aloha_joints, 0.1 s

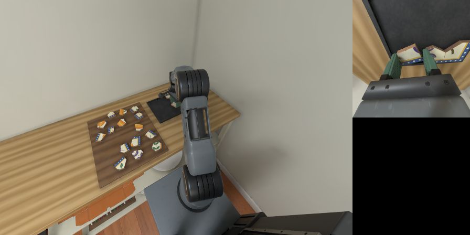R joints 21 39 85 1 57 63, 549 -187 62, 0 1 -100, 100 9 0, 52. Torso joints 462. Base. Camera 7 127 646, 56 -33 -76, -51 -86 0
[0.369, 0.683, 1.477, 0.011, 0.989, 1.102, 0.55, 0.462, 0.000, 0.000, 0.000]

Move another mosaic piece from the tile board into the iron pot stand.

[0.409, 0.754, 1.373, 0.000, 1.013, 1.260, 0.51, 0.463, 0.000, 0.000, 0.000]
